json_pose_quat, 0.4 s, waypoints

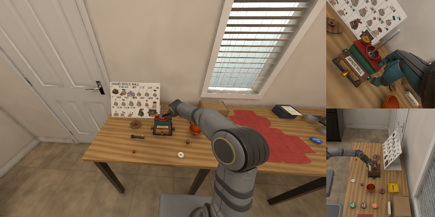R 549 153 148, 1 0 -100, 99 14 1, 26, tips 13 11 104, 14 63 105, 5 36 62. Base. Camera 25 165 662, 78 5 -63, 6 -100 0
{"arm": {"position": [0.549, 0.153, 0.148], "rotation": [0.003, 0.654, 0.756, 0.001], "gripper": 0.026, "thumb": [0.013, 0.011, 0.104], "index": [0.014, 0.063, 0.105], "middle": [0.005, 0.036, 0.062]}, "base": [0.000, 0.000, 0.000]}

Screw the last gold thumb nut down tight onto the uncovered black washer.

{"arm": {"position": [0.565, 0.163, 0.149], "rotation": [0.002, 0.654, 0.757, 0.001], "gripper": 0.029, "index": [0.013, 0.069, 0.105]}}
